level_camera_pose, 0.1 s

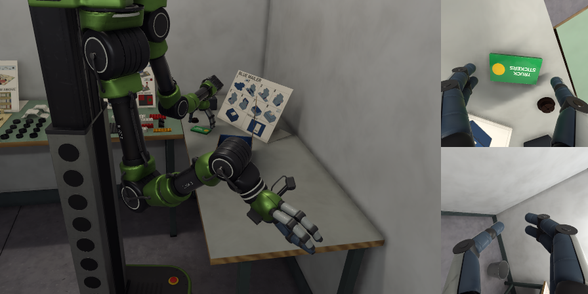R 197 494 543, 69 29 -66, -12 -86 -50, 33, tips 0 -26 146, 12 25 147, -12 25 146. L -77 764 1747, 0 100 0, -90 0 44, 122, tips 0 70 146, 12 -69 147, -12 -68 146. Base. Camera 1613, 2 46 89, 100 -4 0
R549623386569529434488414450033t500500500i500500500m500500500 L481691687500600500410500544122t500500500i500500500m500500500 B500500500

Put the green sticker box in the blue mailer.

R549623386569529434488414450034 L481693687500600500410500545122t500499500
